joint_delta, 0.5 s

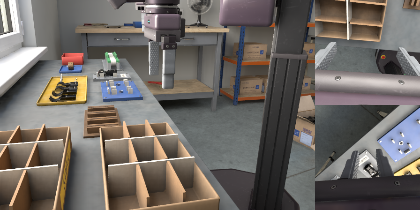R joints 147 -9 -141 102 -19 44 -156, 441 28 232, -1 0 -100, 0 100 0, 30. L joints 22 142 -75 115 -35 28 -59, 142 603 175, 0 0 -100, 59 -81 0, 110. Torso joints 686. Base. Camera -74 1130 298, 37 -88 -31, -92 -39 1

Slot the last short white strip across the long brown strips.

done
